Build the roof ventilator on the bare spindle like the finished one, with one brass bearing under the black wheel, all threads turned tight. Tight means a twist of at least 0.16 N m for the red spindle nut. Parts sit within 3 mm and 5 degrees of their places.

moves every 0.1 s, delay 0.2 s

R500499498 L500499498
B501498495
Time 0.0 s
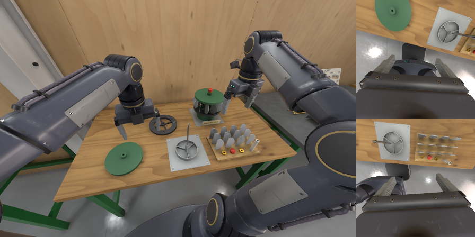C542 R556573347500600500594500534110e562535272 L463582324500600500594500534110e434533252

B502493483
L500500499 B504486467
B505480452
R502500500 B506475440
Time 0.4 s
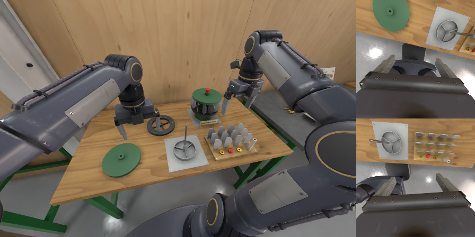C542 R556573347500600500594500534110e562535272 L463582324500600500594500534110e435533252

B507471432
B508469428
B507470429
B506473435
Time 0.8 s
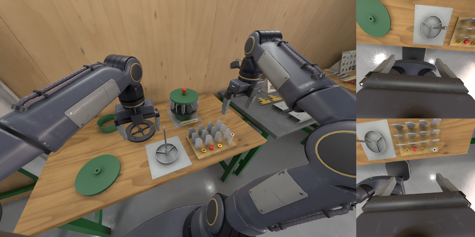C542 R556573347500600500594500534110e562535272 L463582324500600500594500534110e434533252

B506477444
B505482456
B503489473
hold
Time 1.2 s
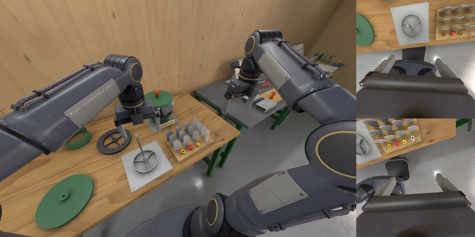C542 R556573347500600500594501534110e561535271 L463582324500600500594500534110e434533251

hold
R498499498
hold
hold
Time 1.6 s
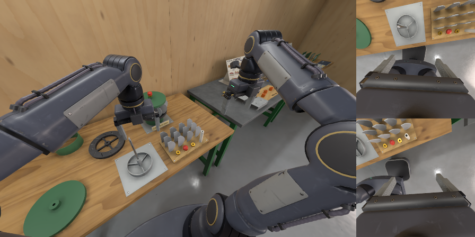C542 R556573347500600500594500534110e562535272 L463582324500600500594500534110e434533252

hold
hold
L486505503502501501460
L472512509504502501460
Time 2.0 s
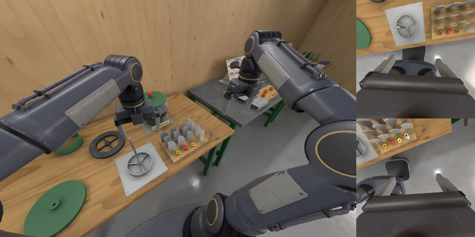C542 R556573347500600500594500534110e562535272 L463582324500600500594500534110e434533252

L456519515507503502460
L447522518508504502500
L442524519509505503460
L439525521510505503460
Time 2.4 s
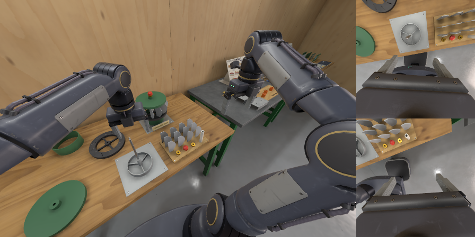C542 R556573347500600500594500534110e562535272 L447589330498600508595500530082e429533250

L441525521510504503460
L441525520510504503460
L441525521510505503461
L440525521510505502500
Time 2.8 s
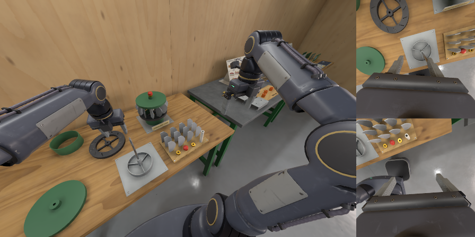C542 R556573347500600500594500534110e562535272 L423600340495598521597500524050e423534249

L441525521510504502500
L439525522510504502500
L441524522510505502500
L441524522510505502500
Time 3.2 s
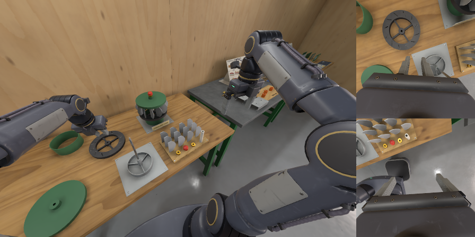C542 R556573347500600500594500534110e562535272 L398611349494594534598500517026e416537254

L441525522510505501500
L442525522510504501500
L440525522511504501500
L441524522511505501500
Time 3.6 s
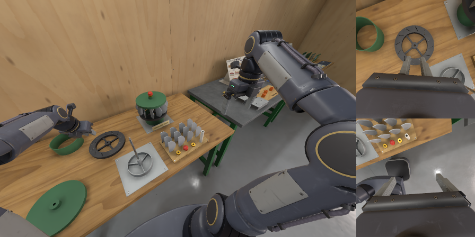C542 R556573347500600500594500534110e562535272 L374622358495589546599500510026e406544263

L442524522511505501500
L442524523511504501500
L444523522510504500500
L447523520509504500500
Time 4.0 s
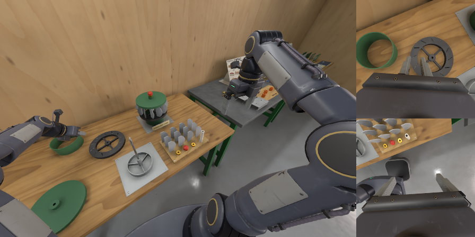C542 R556573347500600500594500534110e562535271 L350632367498581559600500504026e390559270

L461523515508503500500
L478522509506502500500
L491513504
hold
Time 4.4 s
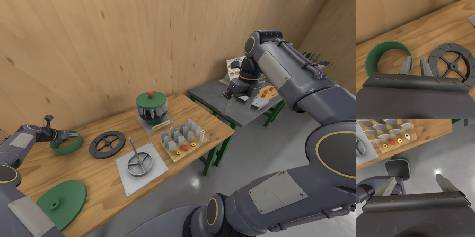C542 R556573347500600500594500534110e562535271 L333642374501575566600500499026e379577275

hold
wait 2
L501499500
L502505501
L503516502
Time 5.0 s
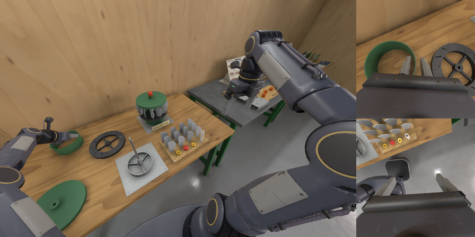C542 R556573347500600500594500534110e562535271 L332643374501574567600500499026e378579275

L503526502
L501528501
L501522500
L501510499500500500500
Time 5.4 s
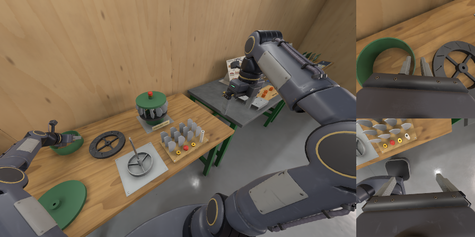C542 R556573347500600500594500534110e562535271 L333653375501574567600500499026e377583277

hold
hold
L500499499500500500474
hold
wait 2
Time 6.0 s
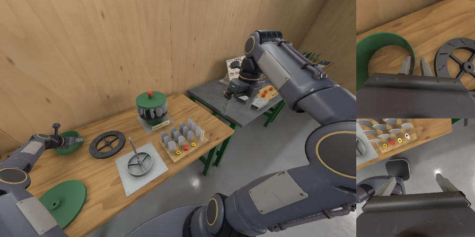C542 R556573347500600500594500534110e562535271 L333655375501574567600500499026e376585277

hold
L501499499
hold
hold
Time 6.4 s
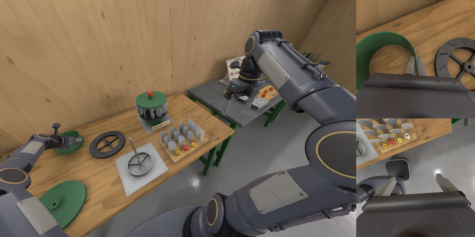C542 R556573347500600500594500534110e562535271 L333655375501574567600500499005e376585277

hold
hold
L501498499
hold
L501498499
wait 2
L502485498
L505470497500502500500
L518457491500509501500
L534455484500517501500
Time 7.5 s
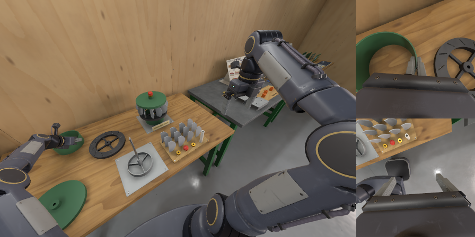C542 R556573347500600500594500534110e562535271 L334652375502574567600499499005e378581276

L547456477501523500500
L553462474500525500500
L556464472500527500500
L557464472500528500500
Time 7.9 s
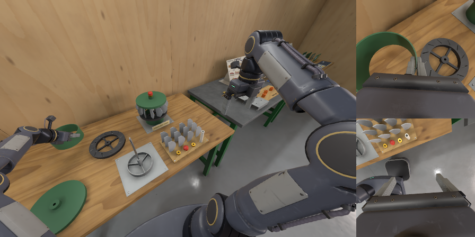C542 R556573347500600500594500534110e562535271 L348635368517574565597500474005e380568266

L555466472500528500500
L556465471500528500500e513479486
L556465471500528500500
L556464471500528500500
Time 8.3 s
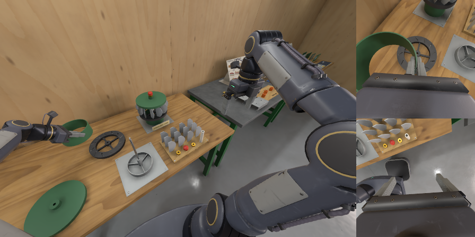C542 R556573347500600500594500534110e562535271 L370621357540574553580500440005e384558257

L554465470500528500500
L556464469500528499500
L554466470500527499500
L554466469500528500500
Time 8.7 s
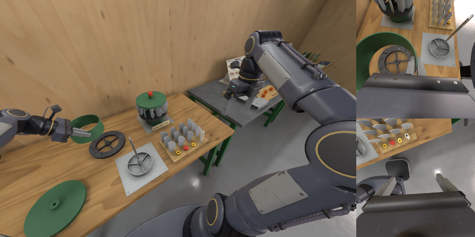C542 R556573347500600500594500534110e562535272 L393607345558575534550500414005e390551253

L554468469501528500500
L556471468501528500500
L558478466500528499500
L555488467500527499500
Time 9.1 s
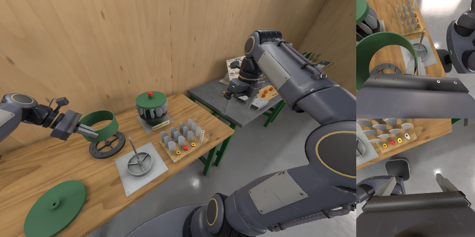C542 R556573347500600500594500534110e562535272 L415594332566574509514500401005e395546250

L548511471500523499500
L536536479500517500500
L521555487500510500500
L508562494
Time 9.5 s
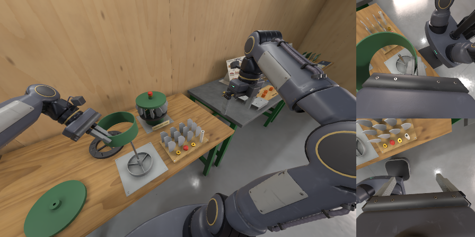C542 R556573347500600500594500534110e562535272 L435593320566574486479500402005e397545250

L501564498501501500500
L500566499
L500564500
L500560499
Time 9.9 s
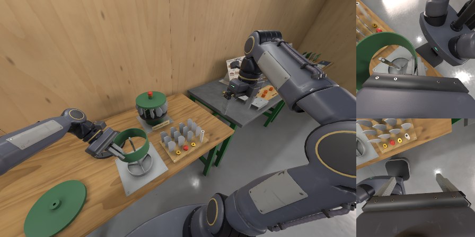C542 R556573347500600500594500534110e562535272 L439620318565574481472500404005e393550257

L500551498
L499536499
L500518500
L500506499
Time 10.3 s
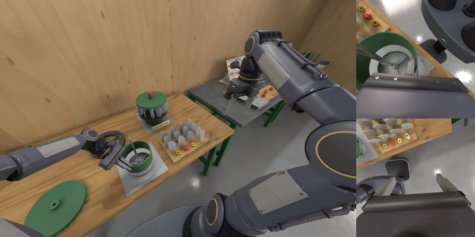C542 R556573347500600500594500534110e562535271 L439643317565574481472500404005e388558264

hold
hold
hold
hold
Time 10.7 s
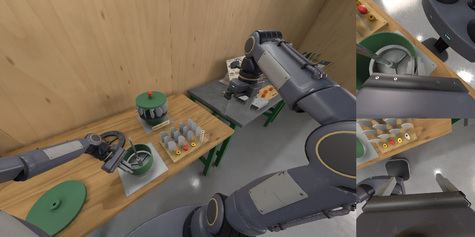C542 R556573347500600500594500534110e562535271 L439646318564574481473500404005e387558265

L500500499
L500502499501500499500
L499504499
L499505499
L500506499
L501505499
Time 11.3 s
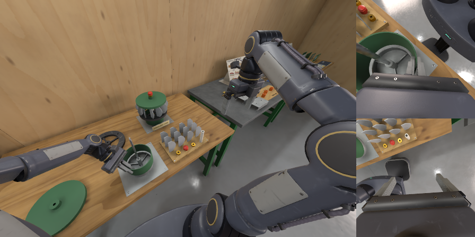C542 R556573347500600500594500534110e562535272 L439648318565574482473501404005e387559266

L500505499
L500505499
L500505499
L500505499
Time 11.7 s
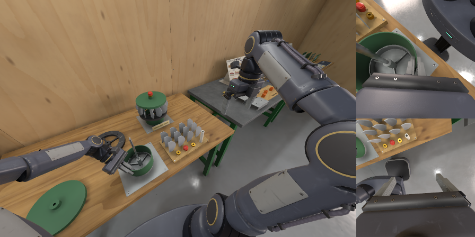C542 R556573347500600500594500534110e562535271 L439650317565574482473500404005e386561267

L500505499
L500505499
L500505500
L500505500
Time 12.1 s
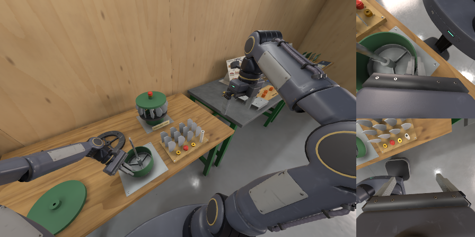C542 R556573347500600500594500534110e562535271 L439653317565574482473500404005e386562268

hold
L500501499
hold
hold
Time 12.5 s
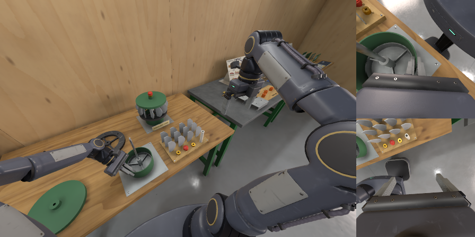C542 R556573347500600500594500534110e562535271 L439655318565574482473500404005e385563268

L500499499500500499500
hold
L501500499500500500521
L501500499
hold
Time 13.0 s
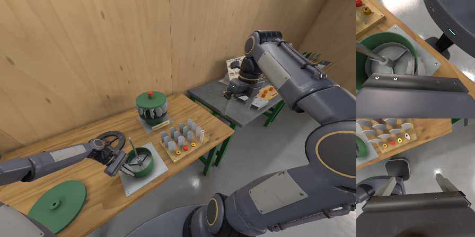C542 R556573347500600500594500534110e562535272 L439655318565574482473501404005e385563268

hold
L500499499500500499500
hold
hold
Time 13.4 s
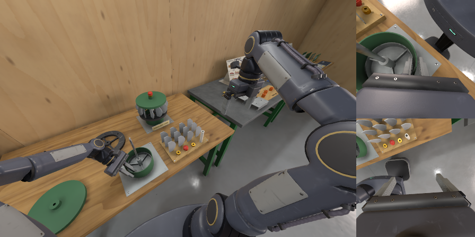C542 R556573347500600500594500534110e562535272 L439655318565574482473500404026e385563269

hold
R493509500502501501460 L493487501
R484520501505503502460 L484474503500499501500
R475530501508504502460 L470463503501492504500
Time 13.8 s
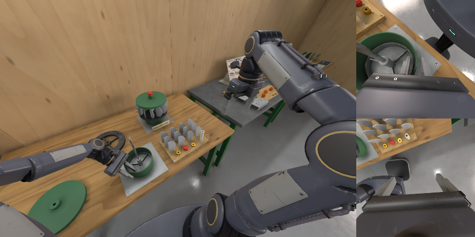C542 R555574347499600501594500534110e562534271 L438653318565574482473500404026e385562268

R470537501509505503460 L459459500501484508500
R467541501510506503460 L448465493500471516500
R466543503511506503464 L441473488499461523500
R465544503512506503500 L437478482496455526500
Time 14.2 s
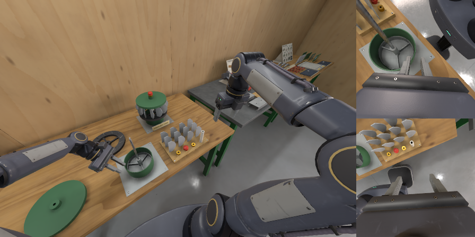C542 R544589348497599513596500527066e560534264 L422638318558581497495499400026e390550252

R465543503511506503500 L436480480491453525500
R464545504511506503500 L435480478487452523500
R466544504511506502500 L439481478484455520500
R467543504512506502500 L451484480485463515500
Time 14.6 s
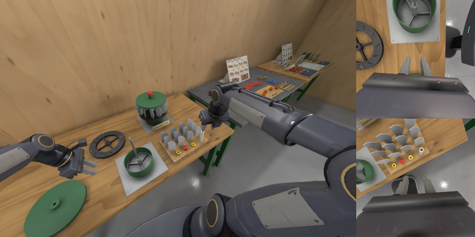C542 R529608351495596529598499518039e561534263 L395629311520597514559499420026e404539235

R466543503512506502500 L463488484487472511500
R467541503511505502500 L480493491492485506500
R469538503510504502500 L494498497
R470537502510504501500 L500500499499499501500
